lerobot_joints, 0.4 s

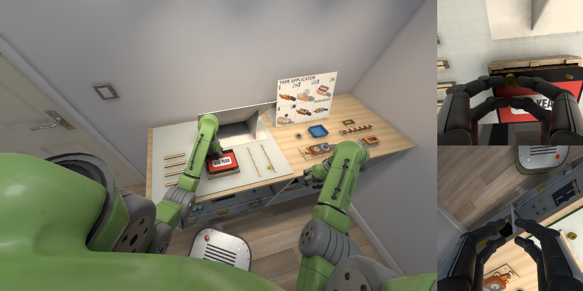R joints 18 -23 92 32 45 -127 -60, 471 -325 92, 0 0 -100, 6 100 0, 15, tips 19 -15 146, 18 16 147, -18 15 147, -18 -16 146. L joints -4 -5 40 83 73 -162 -170, 479 170 74, 0 -1 -100, 41 -91 0, 17, tips 19 17 131, 18 -16 131, -18 -8 127, -18 7 127. Torso joints 765. Base. Head 16 54. Camera 103 20 752, 56 16 -81, 28 -96 0
{"right_j1.pos": 18.2, "right_j2.pos": -22.9, "right_j3.pos": 91.8, "right_j4.pos": 32.4, "right_j5.pos": 45.1, "right_j6.pos": -126.9, "right_j7.pos": -59.6, "right_grip.pos": 12, "right_thumb_x.pos": 18.5, "right_thumb_y.pos": -15.0, "right_thumb_z.pos": 146.5, "right_index_x.pos": 18.4, "right_index_y.pos": 15.6, "right_index_z.pos": 146.6, "right_middle_x.pos": -18.4, "right_middle_y.pos": 15.1, "right_middle_z.pos": 146.5, "right_ring_x.pos": -18.4, "right_ring_y.pos": -15.7, "right_ring_z.pos": 146.2, "left_j1.pos": -3.6, "left_j2.pos": -5.1, "left_j3.pos": 39.8, "left_j4.pos": 82.8, "left_j5.pos": 72.8, "left_j6.pos": -161.9, "left_j7.pos": -169.9, "left_grip.pos": 13, "left_thumb_x.pos": 18.6, "left_thumb_y.pos": 16.7, "left_thumb_z.pos": 130.6, "left_index_x.pos": 18.4, "left_index_y.pos": -16.0, "left_index_z.pos": 131.3, "left_middle_x.pos": -18.4, "left_middle_y.pos": -7.9, "left_middle_z.pos": 127.2, "left_ring_x.pos": -18.4, "left_ring_y.pos": 6.7, "left_ring_z.pos": 126.7, "t1.pos": 765.5, "forward.pos": 0.0, "left.pos": 0.0, "turn_left.pos": 0.0, "pan.pos": 16.3, "tilt.pos": 54.4}

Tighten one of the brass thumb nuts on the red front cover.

{"right_j1.pos": 18.2, "right_j2.pos": -22.9, "right_j3.pos": 91.8, "right_j4.pos": 32.5, "right_j5.pos": 45.1, "right_j6.pos": -126.9, "right_j7.pos": -59.6, "right_grip.pos": 12, "right_thumb_x.pos": 18.5, "right_thumb_y.pos": -14.8, "right_thumb_z.pos": 146.1, "right_index_x.pos": 18.4, "right_index_y.pos": 14.9, "right_index_z.pos": 146.5, "right_middle_x.pos": -18.4, "right_middle_y.pos": 14.9, "right_middle_z.pos": 146.2, "right_ring_x.pos": -18.4, "right_ring_y.pos": -15.8, "right_ring_z.pos": 146.2, "left_j1.pos": -3.6, "left_j2.pos": -5.1, "left_j3.pos": 39.8, "left_j4.pos": 82.9, "left_j5.pos": 72.8, "left_j6.pos": -161.9, "left_j7.pos": -170.0, "left_grip.pos": 24, "left_thumb_x.pos": 18.7, "left_thumb_y.pos": 21.7, "left_thumb_z.pos": 130.8, "left_index_x.pos": 18.4, "left_index_y.pos": -22.6, "left_index_z.pos": 131.4, "left_middle_x.pos": -18.4, "left_middle_y.pos": -20.9, "left_middle_z.pos": 130.4, "left_ring_x.pos": -18.4, "left_ring_y.pos": 20.7, "left_ring_z.pos": 129.9, "t1.pos": 765.4, "forward.pos": 0.0, "left.pos": 0.0, "turn_left.pos": 0.0, "pan.pos": 16.3, "tilt.pos": 54.4}
